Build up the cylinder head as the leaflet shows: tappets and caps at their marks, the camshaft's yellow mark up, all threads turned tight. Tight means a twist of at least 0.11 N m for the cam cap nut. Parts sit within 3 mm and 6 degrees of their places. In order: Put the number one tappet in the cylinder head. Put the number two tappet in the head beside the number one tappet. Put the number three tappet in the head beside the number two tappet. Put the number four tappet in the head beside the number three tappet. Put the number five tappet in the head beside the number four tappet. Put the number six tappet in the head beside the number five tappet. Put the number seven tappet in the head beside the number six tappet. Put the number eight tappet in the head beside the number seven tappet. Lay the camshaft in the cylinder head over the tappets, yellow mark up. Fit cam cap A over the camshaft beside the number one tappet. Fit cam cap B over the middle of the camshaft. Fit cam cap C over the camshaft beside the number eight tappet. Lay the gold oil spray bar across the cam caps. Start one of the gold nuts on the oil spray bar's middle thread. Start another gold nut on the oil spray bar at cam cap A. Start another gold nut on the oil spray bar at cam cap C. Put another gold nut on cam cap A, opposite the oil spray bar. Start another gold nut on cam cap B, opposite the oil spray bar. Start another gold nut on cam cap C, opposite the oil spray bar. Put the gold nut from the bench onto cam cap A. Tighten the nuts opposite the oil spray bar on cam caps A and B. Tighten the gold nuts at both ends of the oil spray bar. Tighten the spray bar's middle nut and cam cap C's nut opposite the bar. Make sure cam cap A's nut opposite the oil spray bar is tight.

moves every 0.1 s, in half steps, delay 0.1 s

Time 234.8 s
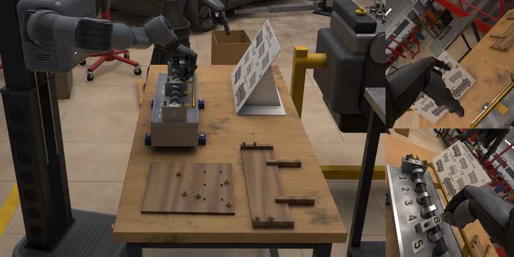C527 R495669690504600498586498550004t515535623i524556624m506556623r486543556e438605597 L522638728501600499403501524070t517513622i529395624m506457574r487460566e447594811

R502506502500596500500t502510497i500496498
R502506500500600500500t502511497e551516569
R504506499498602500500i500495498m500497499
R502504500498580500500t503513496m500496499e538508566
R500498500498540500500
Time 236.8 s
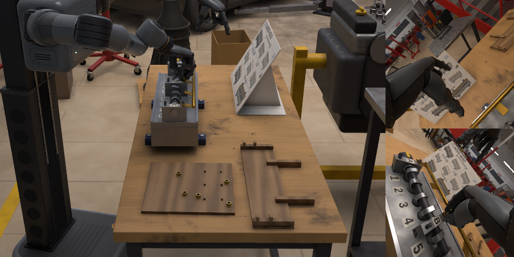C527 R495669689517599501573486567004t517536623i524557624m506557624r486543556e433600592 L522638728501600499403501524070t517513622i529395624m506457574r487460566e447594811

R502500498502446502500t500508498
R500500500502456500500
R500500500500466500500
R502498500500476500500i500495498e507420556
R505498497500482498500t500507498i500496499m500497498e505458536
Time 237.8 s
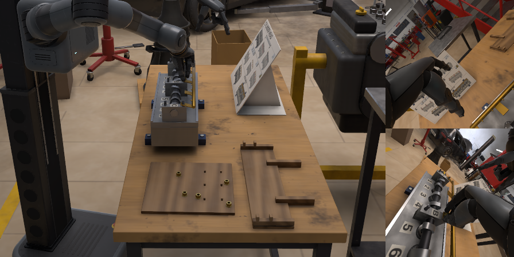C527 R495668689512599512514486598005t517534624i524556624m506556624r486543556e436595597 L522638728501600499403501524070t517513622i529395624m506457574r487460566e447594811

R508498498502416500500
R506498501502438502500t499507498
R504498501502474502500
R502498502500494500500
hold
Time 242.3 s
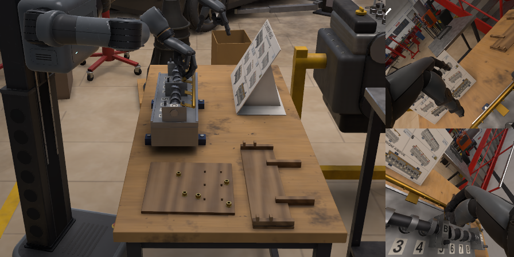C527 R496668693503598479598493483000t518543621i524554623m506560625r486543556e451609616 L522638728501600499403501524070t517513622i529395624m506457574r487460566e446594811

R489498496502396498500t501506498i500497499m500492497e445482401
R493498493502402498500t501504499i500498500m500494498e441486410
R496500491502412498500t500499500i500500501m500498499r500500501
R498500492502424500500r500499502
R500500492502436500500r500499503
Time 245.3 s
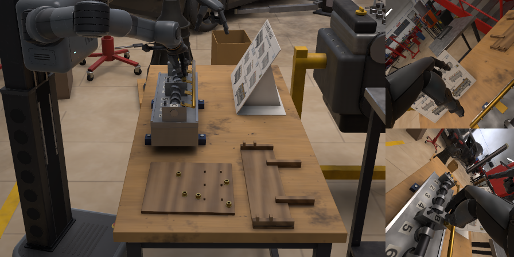C527 R493668694523597502520493598002t515538622i524557624m506557624r487541567e435593597 L521638729502600499403502524070t517513622i529395624m506457574r487460566e446594811

R517506484502548500500
R517506482500544500500t487478501 L506502491
R517504482500540498500
R514504491500538500500t492489499
R505502503500544500500t508510500
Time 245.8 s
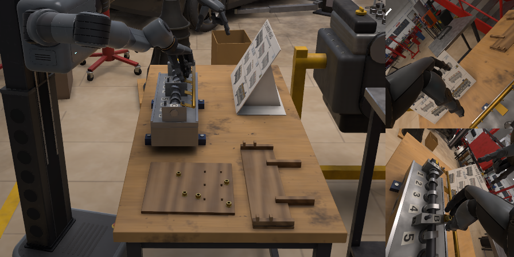C527 R495669691521598494556492583023t502517624i524557624m506557624r487541567e435602594 L522638727501600499403501524070t517513622i529395624m506457574r487460566e447594811

R500498510500554500500t513517499 L497498507
R498498509500566500500t512517499e531522532
R501498506500580500500t507511498e543514552 L498500502
R505500505500592500500t504508499
R507500505498600502500t503506499e557510590
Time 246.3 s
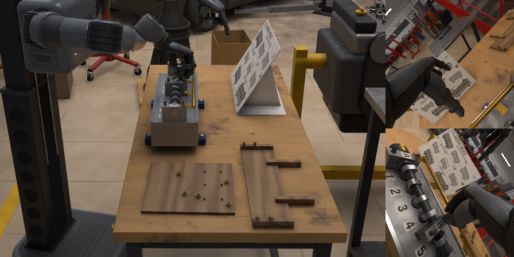C527 R495669693513598484595492530006t517536624i524557624m506559625r487541567e445608605 L522638728501600499403501524070t517513622i529395624m506457574r487460566e446595811

R506500501498606502500e553498599 L500500500
R502498502498606502500t501501500m500497499e544496603
R498496500498576500500t499499500e527490572
R495492497498532500500t499498500m500493498e509480535
Rm500491497e500478510
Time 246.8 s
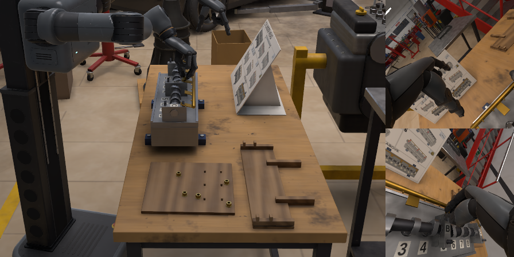C527 R497668694498598480591494458005t517538623i524557624m506563627r487541567e454606625 L523638729501600499403501524070t517513622i529395624m506457574r487460566e446593811

R493496493m500490496 L495498495
R493496497m500489495
Rm500488495
L498500502
R494504499511490504500m500490496
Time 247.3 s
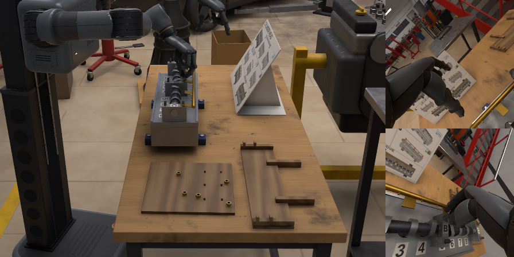C527 R496667693498598480590493458004t517537623i524557624m506559625r487541567e454605625 L522638728501600499403501524070t517513622i529395624m506457574r487460566e447594811

R493504497526474507500m500490496
R493504495524444509500m500490496
R489506498511410506500m500490496
R490506502502394502500e452496418
R490506502500394500500m500493497e453492432
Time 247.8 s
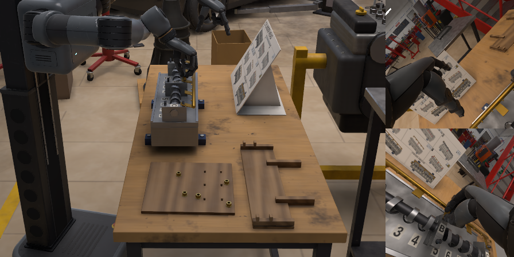C527 R496667692501600492599500517002t517537623i524557624m506554624r487541567e445605605 L522638728501600499403501524070t517513622i529395624m506457574r487460566e446594811

R490504500500402500500e458490445
R493504497502412500500t499500500m500496498e465486460
R495504497502424500500m500497498
R499502494502438500500m500499499
R501502496502448500500m500500501
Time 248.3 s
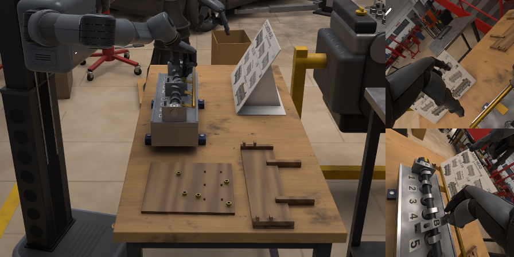C527 R495667693507600494560500580001t518537623i524557624m506551622r487541567e438601597 L522638728501600499403501524070t517513622i529395624m506457574r487460566e446594811

R503502495500456498500t498500501m500502501
R505502495500460498500m500504502
R507502494500458500500t497500501m500505502
R509504494500450500500t496499500
R509504494500440498500t495499500
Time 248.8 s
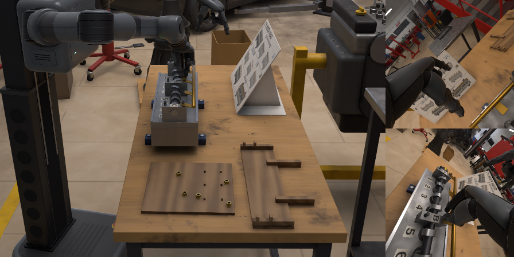C527 R494667692509600497522501598002t520538624i524557624m506556625r487541567e438600598 L521638728501600499403502524070t517513622i529395624m506457574r487460566e446594811

R511504494502426498500t493498500
R511504496502438498500
R514502499502470498500t491497500
R515502501502492498500t490496500
Rt488496500
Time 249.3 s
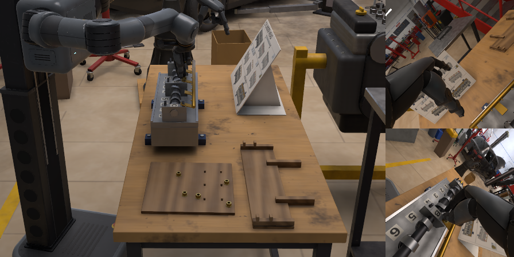C527 R493667692510600501482501598001t521539624i524557624m506557625r487541567e441607600 L521638728502600499403502524070t517513622i529395624m506457574r487460566e447594811

Rt488496500
R506502501500500500500t487496500
R506502501t487496499
Rt488496499
hold
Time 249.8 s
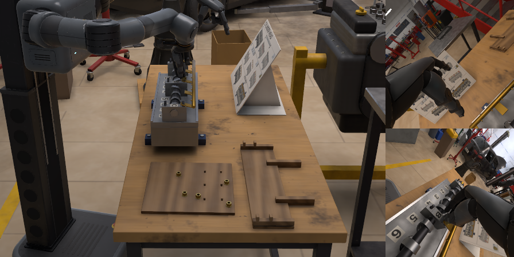C527 R492668692508600500483501598003t517537623i524557624m506557625r487541567e441607600 L521638728501600499403502524070t517513622i529395624m506457574r487460566e446594811

hold
R514490499t489490499i501506500m500506500
R516482499502498498500t489486499i501509500m500509500
R520478496502494500500t489485499
R517482492505490505500t497493500
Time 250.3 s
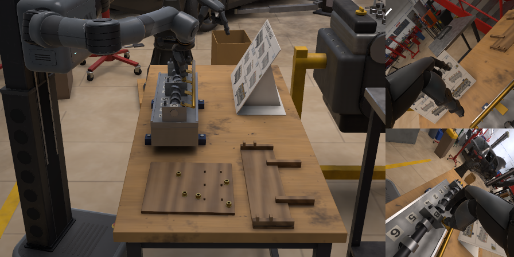C527 R494665692508600501481501598023t507525623i525564624m506564625r487541567e442607600 L522638728501600499403501524070t517513622i529395624m506457574r487460566e446594811

R513490491508488509500t507502501 L500500498
R512494489506486509500t509505501
R512498489504486509500t507505501
R513502491504488507500
R507502496t502501500
